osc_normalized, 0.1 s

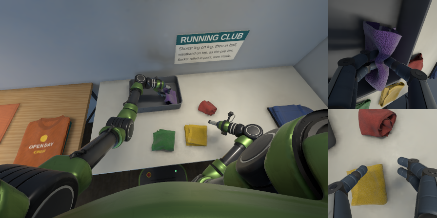R 364 -366 919, 50 0 -87, -33 -93 -19, 59, tips 0 -39 145, 12 37 147, -12 37 147. L 650 -93 893, 3 -51 -86, 4 -86 51, 4, tips 0 10 142, 12 -11 144, -12 -11 144. Base. Camera 99 -8 1661, 48 -5 -88, -11 -99 0

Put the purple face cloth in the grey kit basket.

[0.000, 0.000, 0.000, 0.000, 0.000, 0.000, 0.06, 0.000, 0.000, 0.000, 0.000, 0.000, 0.000, 0.000, 0.000, 0.000, -0.001, 0.050, -0.043, -0.044, -0.001, 0.001, 1.00, 0.000, 0.000, 0.000, 0.000, 0.000, 0.000, 0.000, 0.000, 0.000, 0.000, 0.000, 0.000]
